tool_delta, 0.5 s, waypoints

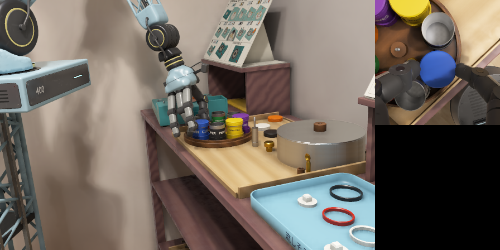R 13 318 1234, 34 92 -19, -50 1 -87, 45, tips 0 -35 175, 30 95 176, 0 33 176, -30 95 176. Camera 402, -2 26 97, 100 7 0

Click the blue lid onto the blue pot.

R499500500499499500487t500502500i500499500m500495500r500500500
